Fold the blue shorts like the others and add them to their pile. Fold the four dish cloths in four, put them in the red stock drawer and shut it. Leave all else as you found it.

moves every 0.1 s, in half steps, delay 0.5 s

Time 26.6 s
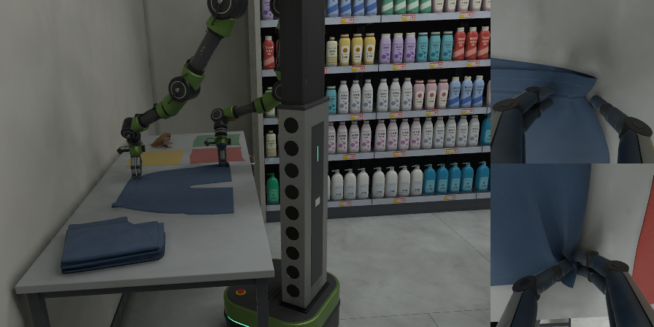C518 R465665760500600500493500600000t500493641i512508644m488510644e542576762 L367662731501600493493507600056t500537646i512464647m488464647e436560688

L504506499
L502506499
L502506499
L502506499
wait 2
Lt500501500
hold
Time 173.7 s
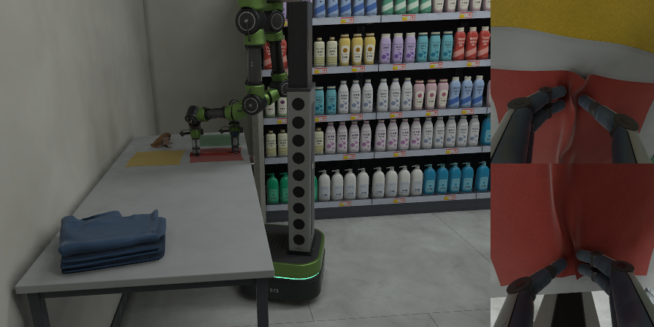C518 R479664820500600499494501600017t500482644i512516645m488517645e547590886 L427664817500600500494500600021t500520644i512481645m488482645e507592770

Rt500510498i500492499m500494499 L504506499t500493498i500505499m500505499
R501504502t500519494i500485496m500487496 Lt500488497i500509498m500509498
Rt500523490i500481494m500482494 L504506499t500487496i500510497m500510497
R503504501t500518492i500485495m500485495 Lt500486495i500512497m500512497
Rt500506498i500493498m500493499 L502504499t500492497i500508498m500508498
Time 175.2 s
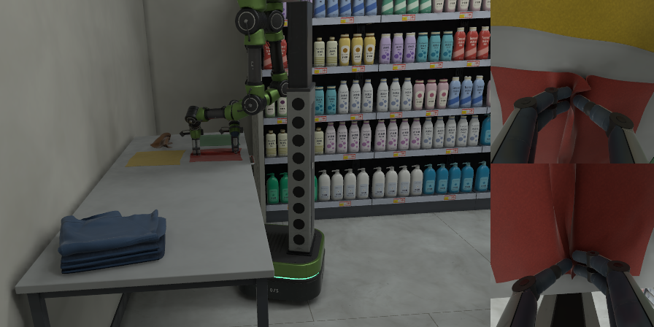C518 R479665820500600499494501600001t500491642i512509644m488509644e547590886 L427665817500600500494500600003t500511642i512490644m488490644e507592770

Rt500492502i500508502m500507502 Lt500507502i500492502m500493502
R501506502t500493503i500508502m500507503 L502506499t500507503i500493502m500493502
Rt500498501i500501501m500502501 Lt500502501i500498501m500498501
R501506502t500505499i500496500m500497500 L503506497t500496499i500504499m500504499
R503506501t500511496i500490497m500492498 Lt500489496i500510497m500510497
Rt500513494i500489496m500490496 Lt500486494i500512496m500512496
R503504501t500515493i500487495m500488495 L502504499t500482491i500515494m500515494
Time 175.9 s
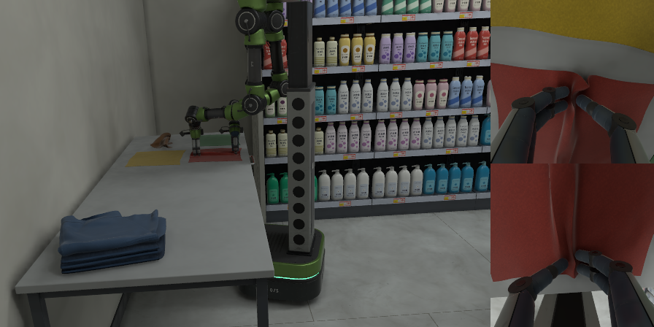C518 R479664820500600499494501600012t500484644i512514645m488514645e547590886 L427664818500600500494500600012t500515644i512486645m488486645e507592770

Rt500509497i500492498m500493498 Lt500488494i500510496m500511496
Rt500506499i500494499m500496500 L502504499t500491497i500507498m500508498
R502504499t500504499i500496499m500497500 Lt500493498i500505499m500506499
Rt500502500i500497499m500498500 Lt500495499i500504499m500504499
Rt500500501i500498500m500500501 L502506499t500497500i500503500m500503500
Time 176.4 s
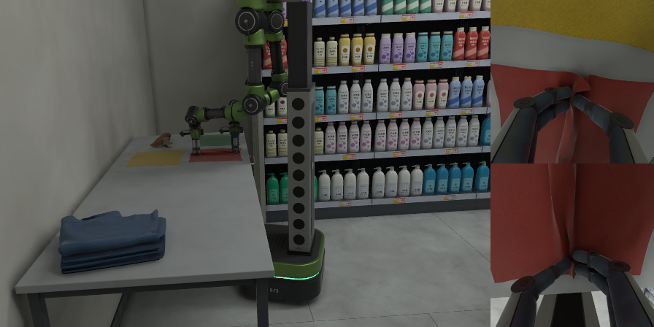C518 R479665820500600500494500600000t500493641i512508643m488508643e547590886 L427665817500600500494500600000t500507641i512492643m488492643e507592770

Rt500498501i500500501m500501501 Lt500499500i500501500m500501500
Rt500497501i500501501m500502501 Lt500501501i500499501m500500501
Rt500498501i500500501 Lt500498500i500502500m500502500
Rt500499501
R503504501t500504499i500497499m500498500 Lt500492497i500507498m500507498
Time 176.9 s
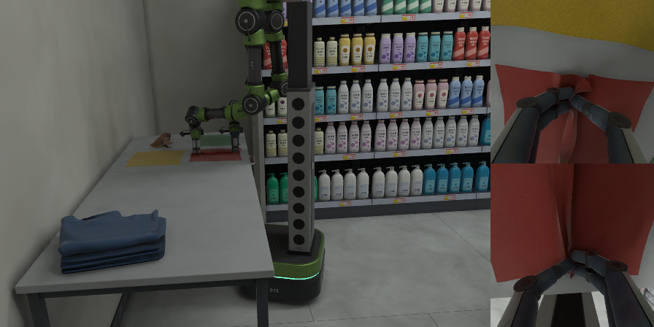C518 R479665820500600500494500600000t500493642i512507644m488507644e547590886 L427665817500600500494500600000t500507642i512493644m488493644e507592770

Rt500510496i500492497m500493498 L502506499t500486493i500511495m500511495
Rt500518490i500485493m500486494 Lt500481489i500516493m500516493
Rt500521487i500483491m500484492 Lt500480488i500516492m500517492
Ri500482491m500484492 Lt500480488i500516492
R502504499 Li500516492
Ri500483492
R502506499
hold
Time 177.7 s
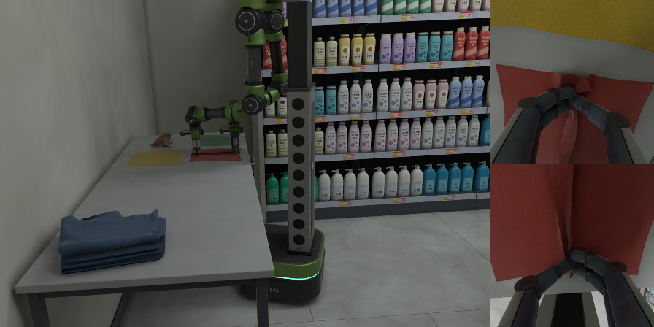C518 R479664820500600500494500600000t500494642i512506644m488505644e547590886 L427665817500600500494500600000t500507642i512494644m488494644e507592770

hold
R503504501
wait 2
R503500501 L499500498
R503494501 L501494497
R503486501 L499486498
R504478499 L500478500
R504468499 L500468500501502502500m500516492
R504462499502500499500 L500460500i500516492
R504456501 L502454499
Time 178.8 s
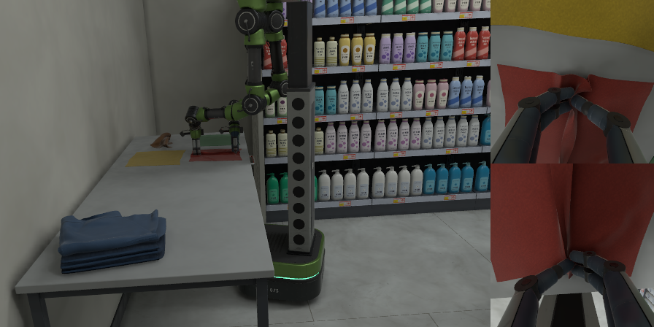C518 R479664820500600500494500600000t500494642i512505644m488505644e547590886 L427664817500600500494500600000t500506642i512494644m488494644e507592770

R502450499 L502448499
R501448497 L501446497
R503448495 L500446494
R503448491 L501448489
R503450484 L501448483
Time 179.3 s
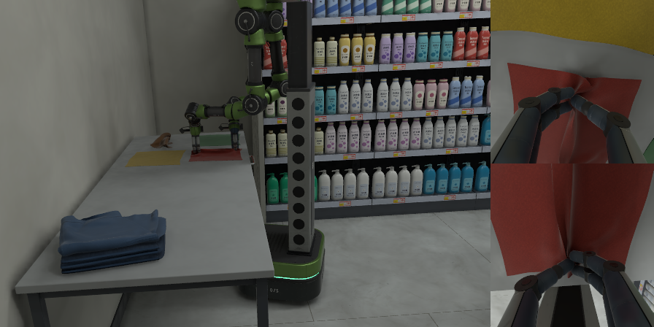C518 R479658820500600500494500600000t500494642i512505644m488505644e548590887 L427658817500600500495500600000t500506642i512495644m488495644e508592769

R503450476 L501448477
R503450472 L501448472
R504452467 L501450466
R502452463 L501452464
R502458461 L500456462
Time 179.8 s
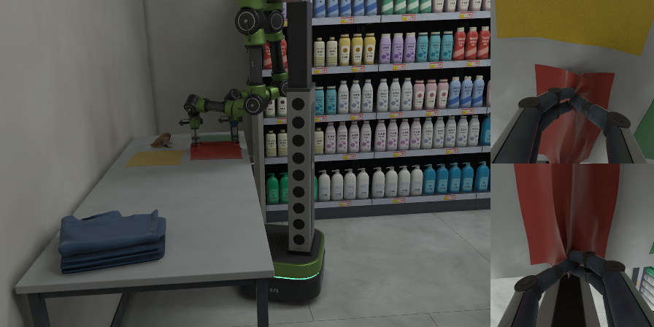C518 R479647819500600500494500600000t500494642i512505644m488505644e548590887 L427648816500600500495500600000t500506642i512495644m488495644e509592769

R502462463 L501460464
R504468467 L501468466
R505474471 L503472470
R505480477 L503480476
R503486482 L503484482
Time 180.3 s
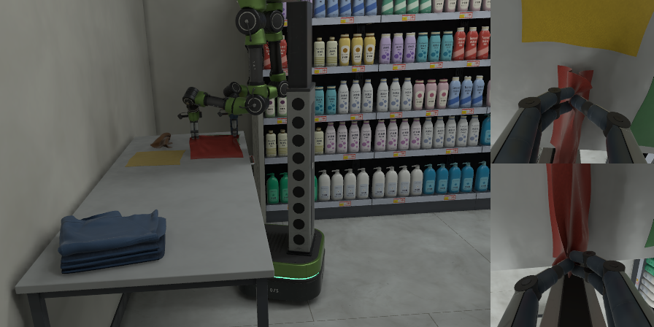C518 R479638813500600500494500600000t500494642i512505644m488505644e544591885 L427638810500600500495500600000t500506642i512495644m488495644e511592769

R503490489 L501490489
hold
hold
hold
hold
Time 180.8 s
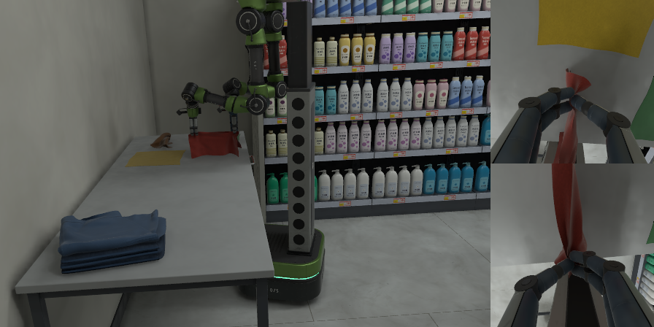C518 R479633807500600501494499600000t500494642i512505644m488505644e540591883 L427633804500600500495500600000t500506642i512495644m488495644e512592769

hold
hold
hold
hold
hold
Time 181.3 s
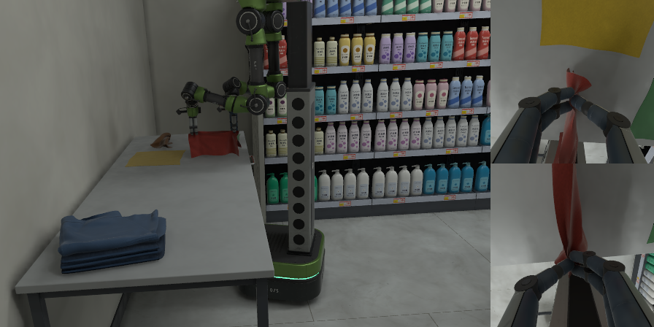C518 R479632806500600500494500600000t500494642i512505644m488505644e539592882 L427632803500600500495500600000t500506642i512495644m488495644e512592769

hold
hold
hold
hold
hold
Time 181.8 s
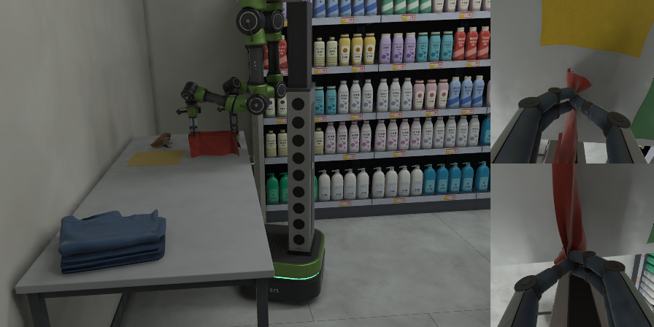C518 R479632806500600500494500600000t500494642i512505644m488505644e539592882 L427632803500600500495500600000t500506642i512495644m488495644e512592769

hold
hold
hold
hold
hold
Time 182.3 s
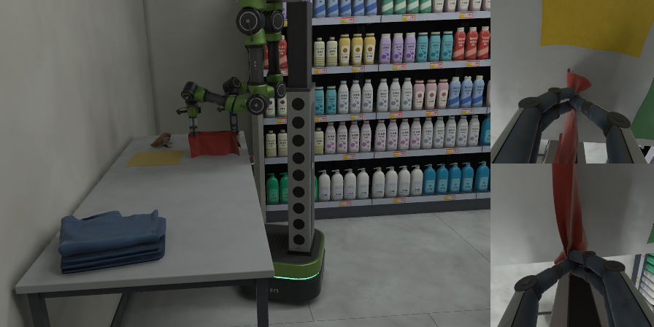C518 R479632806500600500494500600000t500494642i512505644m488505644e539592882 L427632803500600500495500600000t500506642i512495644m488495644e511592769

hold
hold
hold
hold
hold
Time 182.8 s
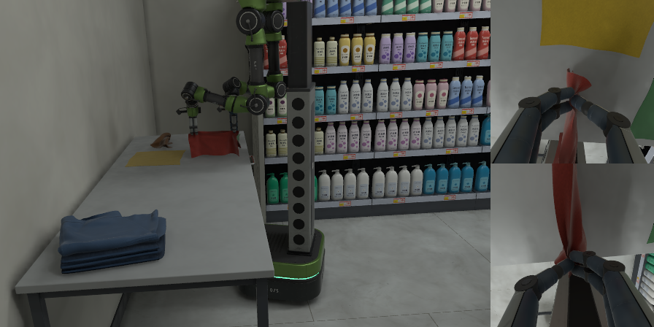C518 R479632806500600500494500600000t500494642i512505644m488505644e539592882 L427632803500600500495500600000t500506642i512495644m488495644e511592769

hold
hold
hold
R502504506498500501500 L501502504498500501500
R501506510496502499500 L501506508
R501512516494502500500 L501510515494500500500
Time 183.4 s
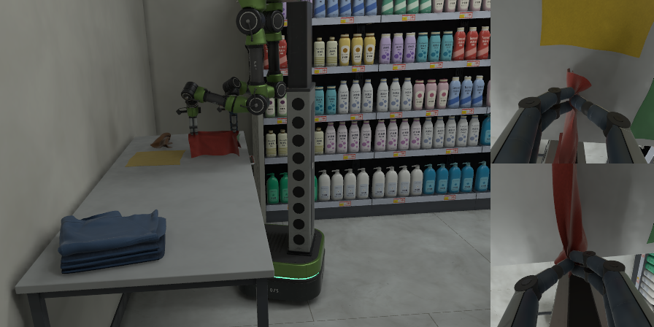C518 R479632806500600500494500600000t500494642i512505644m488505644e539592882 L427632803500600500495500600000t500506642i512495644m488495644e511592769

R503516520492500501500 L501514521491500499500
R503522527489500499500 L501520527489500499500
R501526534487500500500 L501524534487500500500
R501532540485500499500 L498528539485500501500
R500534544483500499500 L500534544483500499500
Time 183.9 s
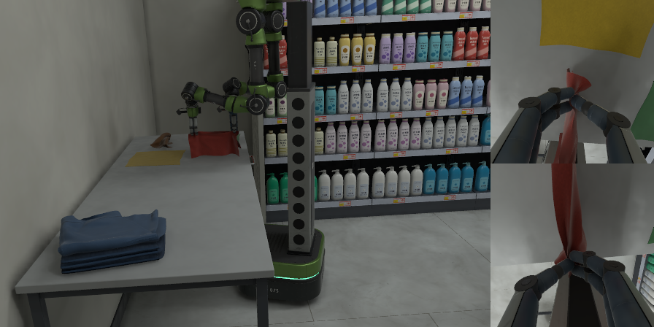C518 R479633807500600499495501600000t500494642i512505644m488505644e541591883 L427633804500600499495501600000t500506642i512495644m488495644e511592769

R501538548481500500500 L499536547483500499500
R501540548481500500500 L501538546481500500500
R501542548481500500500 L499538547481500500500
R501542546481500500500 L501540546481500500500
R501544546480500498500 L499540547481500500500
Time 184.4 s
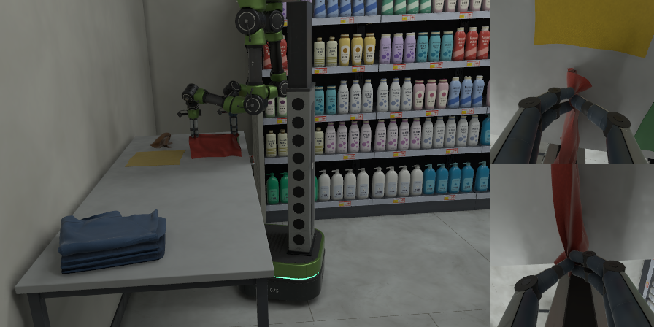C518 R479638814501599490495510599000t500494642i512505644m488505644e548590887 L427639811500599489495511599000t500506642i512495644m488495644e508592769

R501544546478500499500 L501542546481500500500
R501544546478500499500 L500540544481500500500
R501544546479500501500 L500542544480500498500
R500544544479500501500 L500542544478500499500
R501542542478500499500 L499542542478500499500
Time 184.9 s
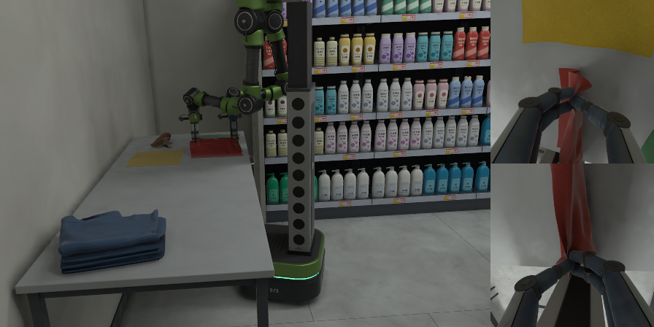C518 R478647823502597476495524597000t500494642i512505644m488505644e556589886 L426647820501597475495525597000t500506642i512495644m488495644e501592773

R500540538480500498500 L499538540481500500500
R501536535483500499500 L499536536484500501500
R501532529487500500500 L499530530487500500500
R502526525489500499500 L501526523489500499500
R502520518491500499500 L499518517491500499500
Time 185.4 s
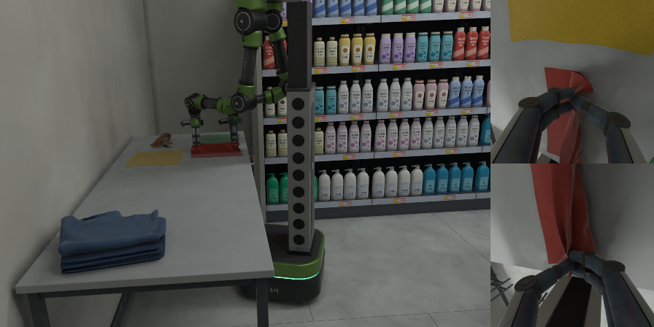C518 R478656832502592461495539592000t500494642i512505644m488505644e558589880 L426656829502592461496539592000t500506642i512495644m488495644e493590781

R502516512494500500500 L500514513494500500500
R501508508 L501508508
hold
hold
hold
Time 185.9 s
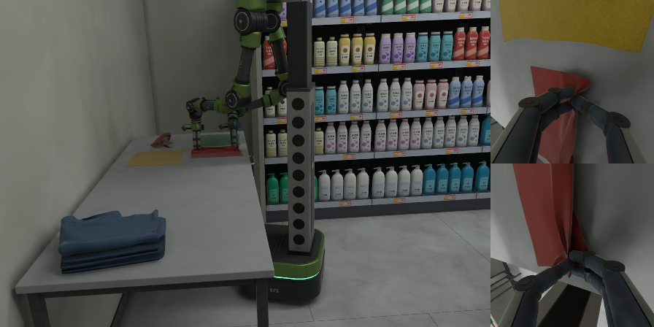C518 R478662838503588452496548587000t500494641i512505644m488505644e555589876 L426662835503587452496549587000t500506642i512495644m488495644e487588788

hold
Rt500517491i500486493m500487494 Lt500482490i500514493m500514493
Rt500512494i500490495m500491496 Lt500487494i500510496m500510496
Rt500509496i500493497m500493497 Lt500489495i500508497m500508497
Rt500505498i500496498m500497499 L500498500t500494497i500504498m500504498
R503498503t500496502i500504501m500505501 L499496503t500503501i500496501m500496501
R502496506t500489503i500511502m500511502 L500496506t500510503i500490502m500490502
R500496506t500489503m500510502 L500494506t500510503m500490502
R500496506t500488503i500513502m500511502 L502496506t500513503i500489502m500488502
R500496506t500494501i500509501 L502494506t500506501i500494501m500494501
R500496506t500493500i500513501m500512501 L503496508t500509500i500493500m500493500
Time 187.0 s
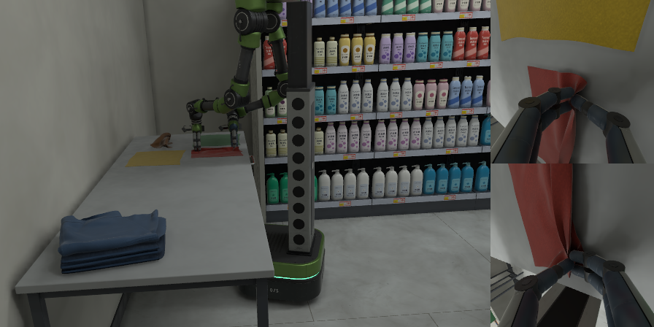C518 R478663839503587451496550587000t500494642i512505645m488505644e554590875 L426663836503587450496550587000t500507642i512494644m488494645e486587790

R501496508t500497500m500510501 L503496508i500496500m500497500
R501496508t500494500i500515501m500515501 L503496508t500511500i500493500m500494500
R501498508i500513501 L500496506t500510501i500496500m500496500
R502498506t500493500i500515501m500515501 L500496506t500513501i500493500m500493500
R503500508i500514501m500514501 L500496506t500512501i500496500
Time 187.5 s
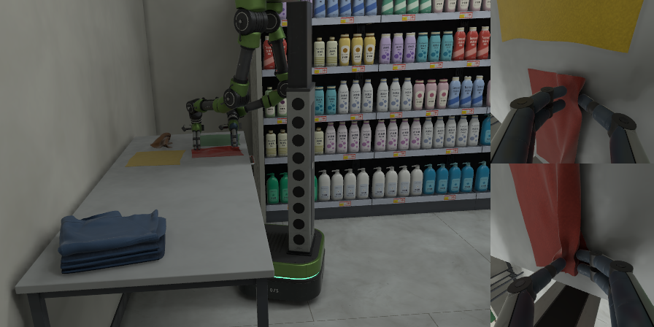C518 R477662841503587451496550587018t500481646i512516646m488516646e554589874 L425662838503587450496550587019t500518645i512482647m488482647e485587791

R501496510t500496500i500513501m500514501 L501494510t500513501i500495500m500495500
R502494512502500499500t500496500i500514500m500514501 L500490513t500513501i500496500m500496500
R500488519504500499500 L500484519503500501500t500512501i500496500m500497500
R499480523504500501500t500495500i500513500m500513501 L499478523506500500500t500513501i500495500m500495500
R499472528506500500500 L501470527509500501500
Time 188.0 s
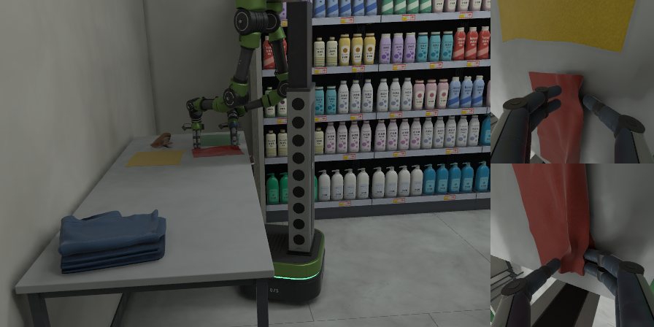C518 R477661842503587451495550587037t500473646i512528646m488527646e555589874 L425661839503587450496550587035t500527644i512474646m488474647e484587792

R499464530511500501500i500502501m500505500 L499462530511500501500t500499500i500497500
R500458532519500500500i500493501m500494500 L500456532520500502500t500493500
R502454531528500501500i500490501m500490500 L500452532526500502500t500492500
R502452531532500502500 L501452529532500502500t500494500
R501452529535500503500i500495500m500494500 L499452530534500501500
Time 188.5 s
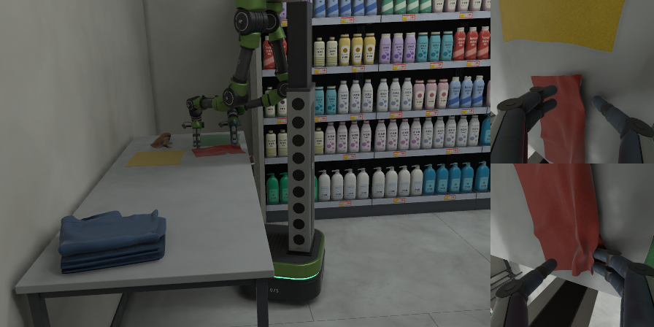C518 R477658846503588452496548588057t500467646i512542646m488542647e555589873 L425659843503588452496548588056t500542646i512468647m488468647e484586793

R498452526537500502500 L500454525536500501500
R499454523536500501500 L499454523536500501500
R500458519534500501500 L500460519534500501500
R501464515530500501500 L501464515530500503500
R501472508526500502500 L501470508526500502500
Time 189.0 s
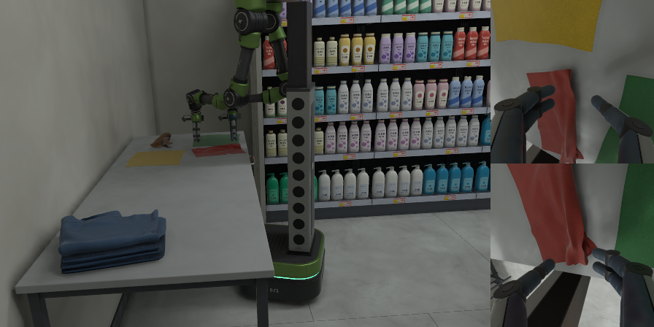C518 R477650853502594467495533594053t500465646i512536647m488536647e559588872 L425650850501594467495533594052t500536646i512466647m488467647e486587790

R500476506522500501500 L502476506522500501500
R501482502515500501500 L501482502517500501500
R501486502511500501500 L503488501513500500500
hold
R502496499504500501500
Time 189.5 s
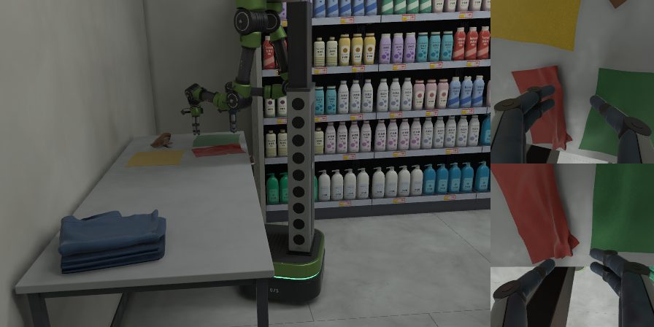C518 R477641858501600490495510599052t500465645i512535647m488534647e561588875 L424642855500599490495510599051t500535646i512466647m488467647e490589785

hold
hold
hold
L501498497
hold
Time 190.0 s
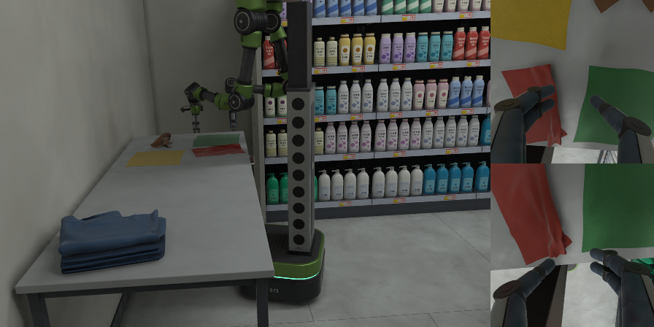C518 R476639859500600500495501600052t500465645i512535647m488534647e561588877 L424639856500600500495500600051t500535646i512466647m488467647e491590783

R501500497
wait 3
B497503503
B487510510
B474519520
B465526528
B463527529
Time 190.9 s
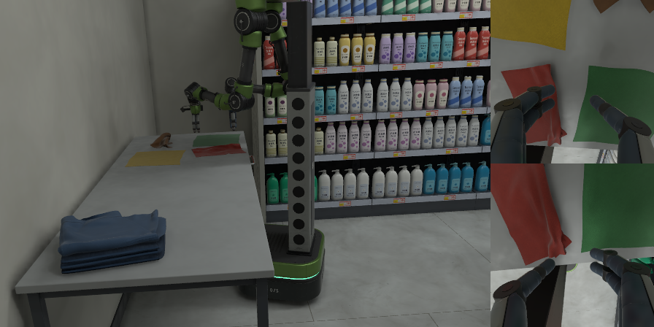C518 R476639859500600500495500600052t500465646i512535647m488534647e562588877 L424639856500600500495500600051t500535646i512466647m488467647e491590783

B469523524
B481514515
R491504511
hold
hold
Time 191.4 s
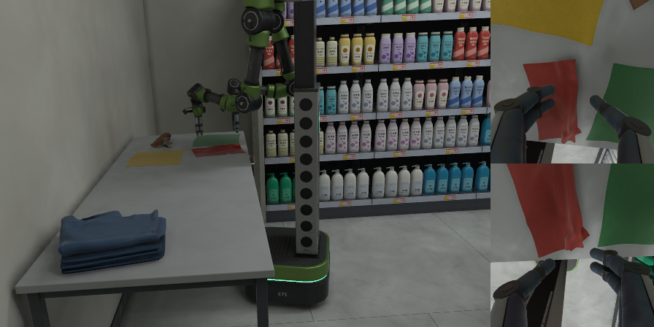C518 R485638840500600501488499599052t500465645i512535647m488534647e568587866 L433638833500600500487500599051t500535646i512466647m488467647e506590766

hold
hold
hold
hold
hold
